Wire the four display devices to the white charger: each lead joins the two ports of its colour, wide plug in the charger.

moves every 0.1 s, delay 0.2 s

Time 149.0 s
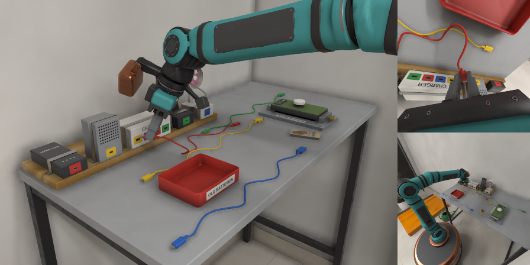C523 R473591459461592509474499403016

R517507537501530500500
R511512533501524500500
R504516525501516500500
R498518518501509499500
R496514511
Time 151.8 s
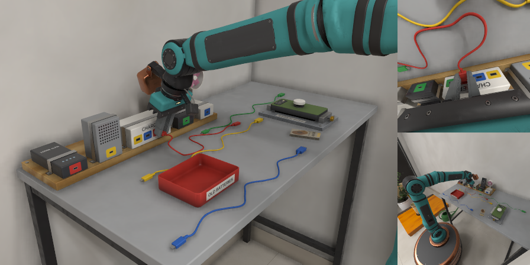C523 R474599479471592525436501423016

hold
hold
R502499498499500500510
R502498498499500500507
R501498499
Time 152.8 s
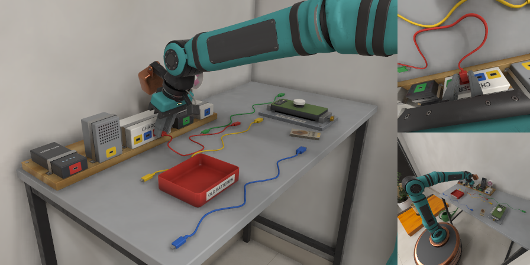C523 R474598479469592525436500423023

hold
R503491497
R505483494500499500503
R506477488501495500500
R505477481502490501500
R501483476502481503500
R498490472503474505500
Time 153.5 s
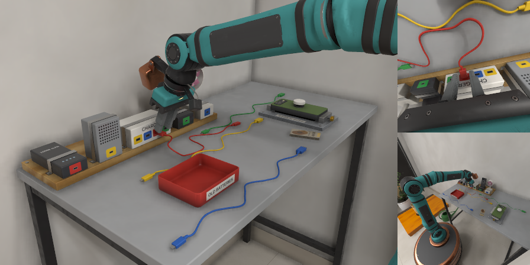C523 R476593476468592525440501420026

R496495470503469506500
R495498469502466507500
R494498469502465508500
R494500468501465508500
R494501468500465508500
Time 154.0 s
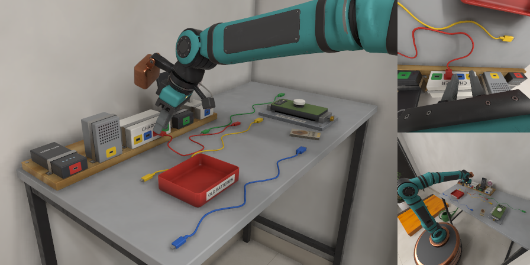C523 R474591464454588512477501403026

R494501467499465508500
R495502467498464508500
R495503467498464508500
R496504467497464507500
R496505468497465507500
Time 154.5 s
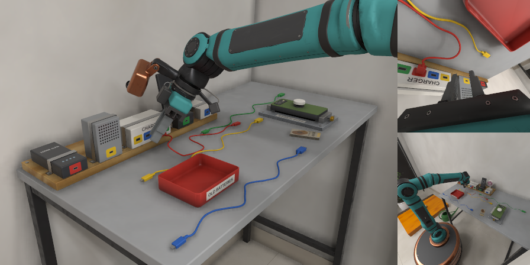C523 R472592452445582486525500403026

R498505469496467506500
R498506472496469506500
R499507475495473504500
R499508479496477503500
R500512483497483502500
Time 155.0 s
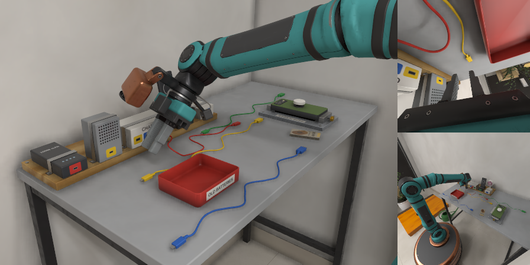C523 R471594440451577459565501424026

R500514487498489501500
R500512492498494501500
hold
hold
hold
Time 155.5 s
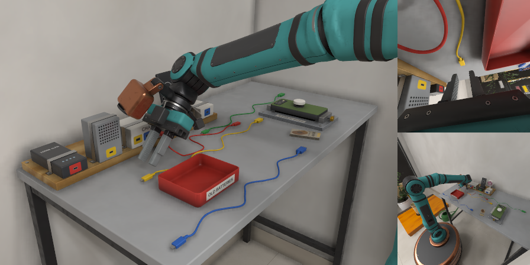C523 R470599435456574449576500435026

R501499499
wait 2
R501509499501499500500
R501518500
R501524500
R501522500
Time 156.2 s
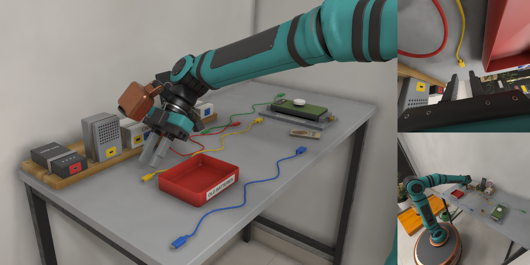C523 R470602435457574449577500436026

R501514499
hold
hold
R500501499500500500474
hold
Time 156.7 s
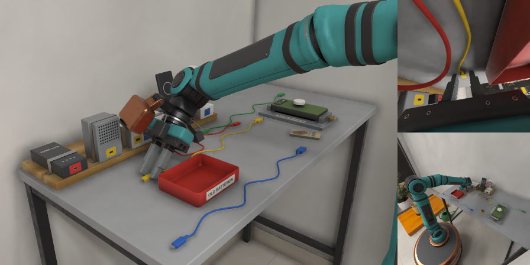C523 R471607435457574449577500436026

hold
hold
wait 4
R499492499501503500500
R498483500501506500500
R497477500501514500500
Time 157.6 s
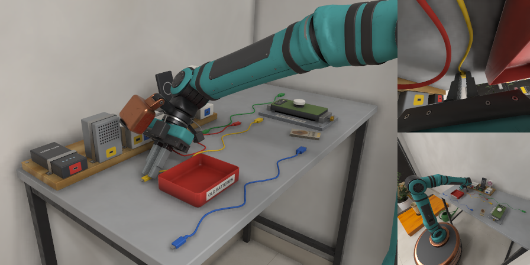C523 R471607435457574448577500436012

R497475501500522500500
R494478503500530500500
R493479504500534500500
R490481504501536500500
R489481505501537501500
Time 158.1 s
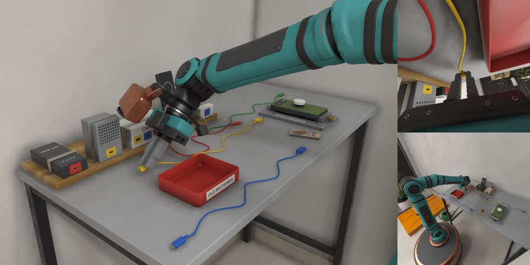C523 R469600436446575461558500419012

R488482505501538501500
R487484506501538501500
R485487507501538500500
R484490508501537500500
R484494508501536500500
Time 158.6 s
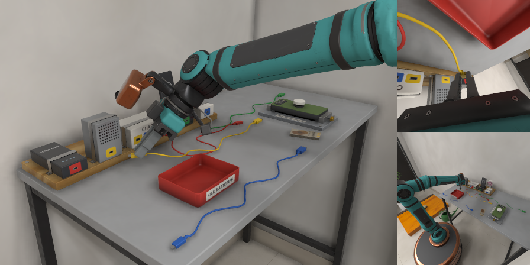C523 R464593438434575493511500401012

R485497508501535501500
R486500508501533501500
R488503508501531501500
R489506509500528501500
R490509509500526501500
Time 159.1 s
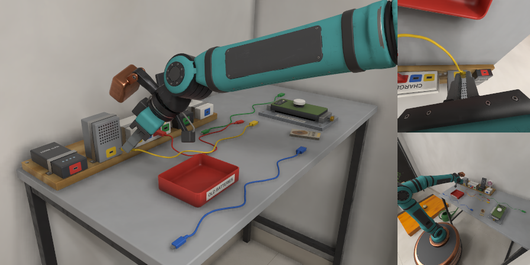C523 R458592442439575525463500407012

R490512510500520501500
R489515509
R491513508501506500500
R495509504
hold
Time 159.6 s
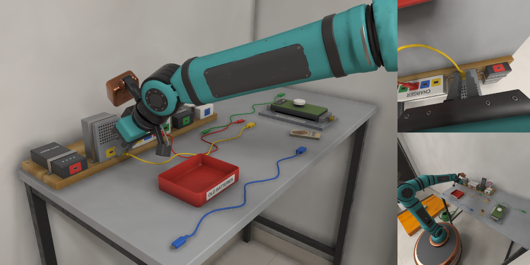C523 R453597446448575541438500422012

R501500500
hold
hold
hold
hold
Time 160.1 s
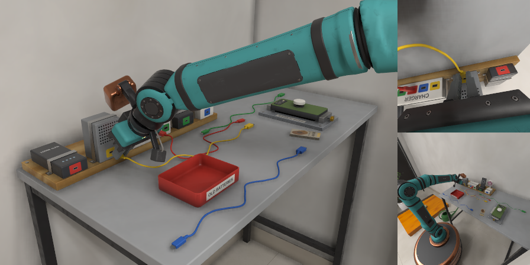C523 R452599447449575542437501422012

hold
R499499501
R498499503
R496499504
R496499504
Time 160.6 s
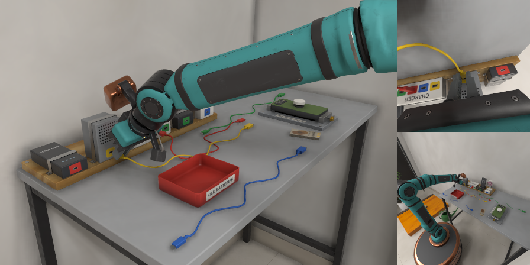C523 R452599447449575542437501422012

R496499504
R496499503
R495499504
R494500505
R493500506500500501500
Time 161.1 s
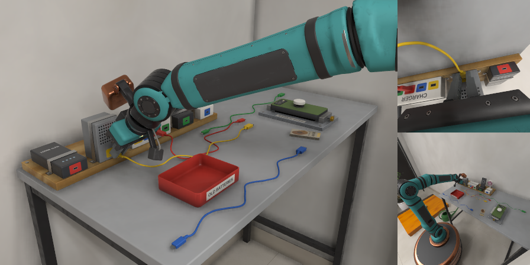C523 R451599448449575542437501422012

R492500507
hold
R494500505
hold
hold
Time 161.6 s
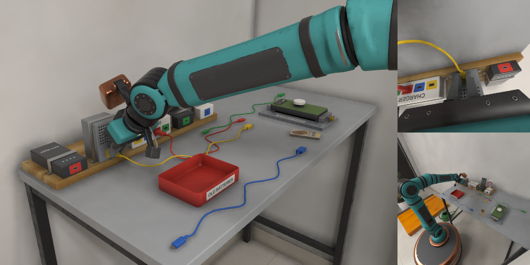C523 R449599449450576541437500423012

R499499502
R502500499
R503500498
hold
hold
R502499499
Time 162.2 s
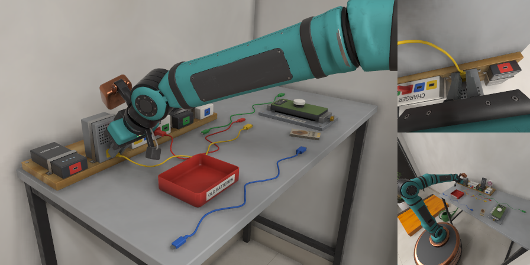C523 R449599449448575542437500422012

hold
hold
R502499499500500500510
R501499499500500500507
hold
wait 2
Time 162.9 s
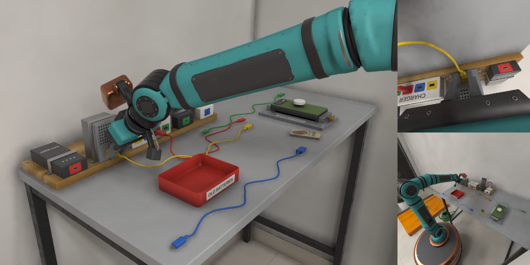C523 R450599449448574542437500422019

hold
R501498500
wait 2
R503491498
R507483497500501500511
R517478502499504499500
R529479511499509498500
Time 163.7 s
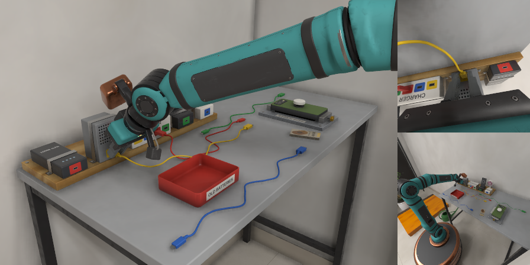C523 R450598449448575542437500422019

R544484526497517497500
R556489538496525497500
R564494547495531496500
R568497551495535496500
R570499552494536496500
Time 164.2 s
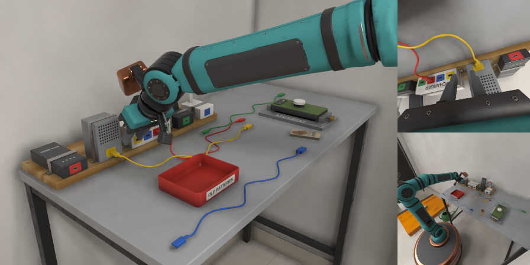C523 R464591457459578548423499436030

R570500552494537497500
R570501552494537497500
R570502552494537497500
R570503552493536498500
R570504551493536499500
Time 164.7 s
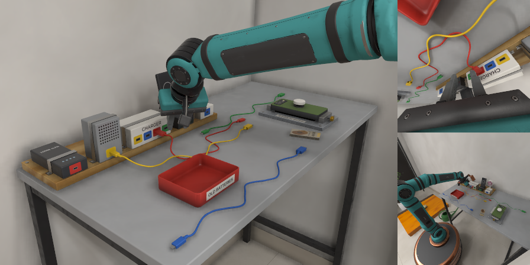C523 R491591477488583554402499480030

R569504550493536500500
R567505549493536500500
R563507546494535501500
R559507543495532501500
R551508537496528501500
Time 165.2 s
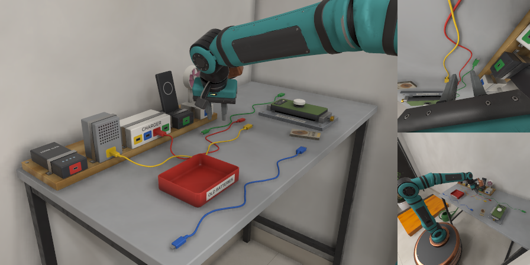C523 R518593498513589544404499528030

R543509531496523501500
R532512523497516501500
R522514516499510501500
R512511508
hold
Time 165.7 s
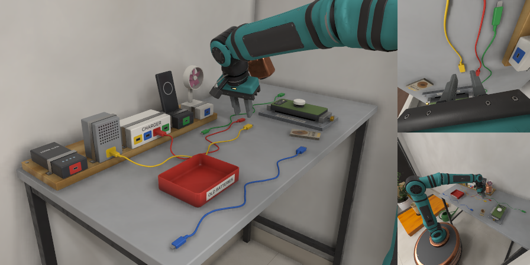C523 R536598512524592533419500559030

hold
hold
hold
hold
hold
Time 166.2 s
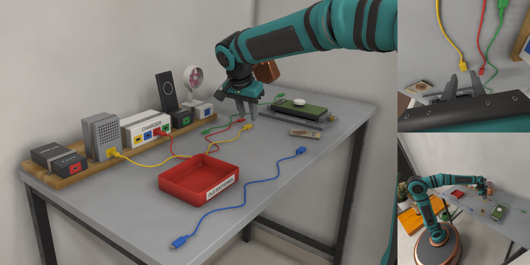C523 R538600513524591532421500561030

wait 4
R500507498500500499500
R499516499
R499522499
R500520499
R501513498
hold
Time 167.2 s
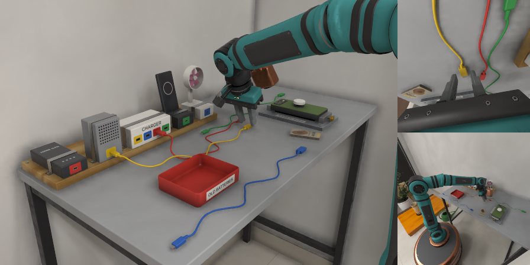C523 R538606513525591532421501561030

R500501499
R500499499500500500470
hold
hold
hold
